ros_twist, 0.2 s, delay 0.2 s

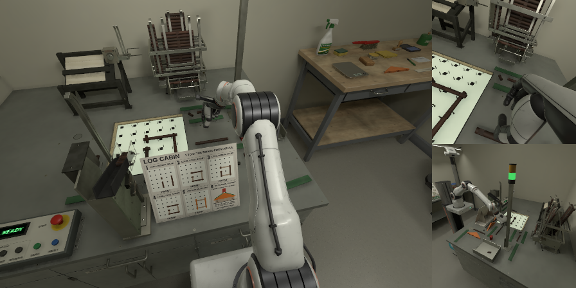R 850 33 911, -8 31 -95, 99 -6 -11, 12, tips 25 42 154, 25 89 156, 9 62 104, -14 57 93, -30 55 84. Base. Head -12 47. Camera 21 140 1642, 67 -14 -73, -21 -98 0

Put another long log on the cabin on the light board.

twist: {linear: {x: -0.044, y: 0.024, z: -0.080}, angular: {x: -0.59, y: -0.08, z: 0.02}}
gripper: {position: 0.012}
thumb: {thumb_x: 0.000, thumb_y: 0.000, thumb_z: 0.000}
index: {index_x: 0.000, index_y: 0.000, index_z: 0.000}
middle: {middle_x: 0.000, middle_y: 0.000, middle_z: 0.000}
ring: {ring_x: 0.000, ring_y: 0.000, ring_z: 0.000}
little: {little_x: 0.000, little_y: 0.000, little_z: 0.000}
cmd_vel: {linear: {x: 0.000, y: 0.000}, angular: {z: 0.00}}
head: {pan: 0.00, tilt: 0.00}
